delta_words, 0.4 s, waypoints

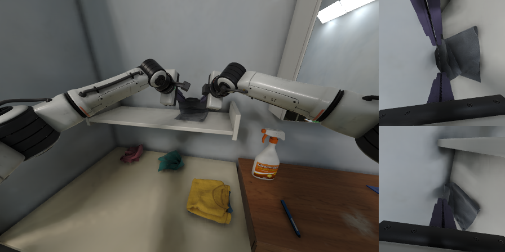R 67 133 594, -19 43 88, -12 88 -46, 3. L -36 132 619, 27 47 84, -12 88 -45, 2. Base. Head 6 24. Camera 1351, 0 41 91, 100 0 0

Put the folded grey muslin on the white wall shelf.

R left 8 down 22 near 17 tipnear 3 cw 1 open 2 L left 8 down 22 near 14 tipnear 2 cw 1 close 2 B500500500
